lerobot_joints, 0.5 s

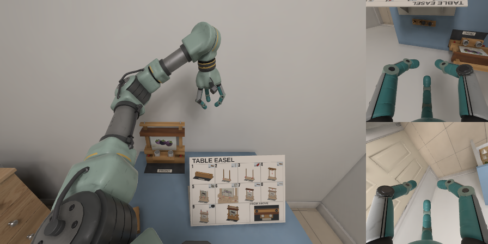R joints 122 69 -101 119 120 -117 13, 475 -409 397, 43 -23 -87, 31 95 -10, 51, tips 0 -33 146, 29 16 147, -29 17 146. L joints 110 56 -75 90 144 -140 79, 525 386 471, 29 3 -96, -95 15 -29, 38, tips 0 27 147, 23 -13 146, -23 -13 146. Torso joints 376. Base. Head 48 31. Camera 86 67 695, 57 64 -51, 74 -67 0
{"right_j1.pos": 122.3, "right_j2.pos": 68.8, "right_j3.pos": -100.8, "right_j4.pos": 119.2, "right_j5.pos": 119.9, "right_j6.pos": -116.6, "right_j7.pos": 12.6, "right_grip.pos": 36, "right_thumb_x.pos": 0.0, "right_thumb_y.pos": -33.0, "right_thumb_z.pos": 146.4, "right_index_x.pos": 28.7, "right_index_y.pos": 16.4, "right_index_z.pos": 146.6, "right_middle_x.pos": -29.3, "right_middle_y.pos": 16.8, "right_middle_z.pos": 146.1, "left_j1.pos": 110.2, "left_j2.pos": 56.0, "left_j3.pos": -74.6, "left_j4.pos": 89.9, "left_j5.pos": 143.8, "left_j6.pos": -139.7, "left_j7.pos": 78.8, "left_grip.pos": 27, "left_thumb_x.pos": 0.0, "left_thumb_y.pos": 27.4, "left_thumb_z.pos": 146.8, "left_index_x.pos": 23.4, "left_index_y.pos": -13.5, "left_index_z.pos": 146.4, "left_middle_x.pos": -23.4, "left_middle_y.pos": -13.4, "left_middle_z.pos": 146.4, "t1.pos": 376.2, "forward.pos": 0.0, "left.pos": 0.0, "turn_left.pos": 0.0, "pan.pos": 48.0, "tilt.pos": 30.8}

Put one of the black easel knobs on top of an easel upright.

{"right_j1.pos": 122.4, "right_j2.pos": 68.9, "right_j3.pos": -100.8, "right_j4.pos": 119.2, "right_j5.pos": 120.0, "right_j6.pos": -116.6, "right_j7.pos": 12.6, "right_grip.pos": 35, "right_thumb_x.pos": 0.0, "right_thumb_y.pos": -33.1, "right_thumb_z.pos": 146.3, "right_index_x.pos": 28.7, "right_index_y.pos": 16.3, "right_index_z.pos": 146.0, "right_middle_x.pos": -29.4, "right_middle_y.pos": 17.4, "right_middle_z.pos": 146.4, "left_j1.pos": 108.2, "left_j2.pos": 53.5, "left_j3.pos": -83.5, "left_j4.pos": 87.3, "left_j5.pos": 142.0, "left_j6.pos": -133.5, "left_j7.pos": 95.8, "left_grip.pos": 27, "left_thumb_x.pos": 0.0, "left_thumb_y.pos": 27.6, "left_thumb_z.pos": 146.8, "left_index_x.pos": 23.4, "left_index_y.pos": -14.1, "left_index_z.pos": 146.3, "left_middle_x.pos": -23.4, "left_middle_y.pos": -14.1, "left_middle_z.pos": 146.3, "t1.pos": 376.2, "forward.pos": 0.0, "left.pos": 0.0, "turn_left.pos": 0.0, "pan.pos": 47.8, "tilt.pos": 30.8}
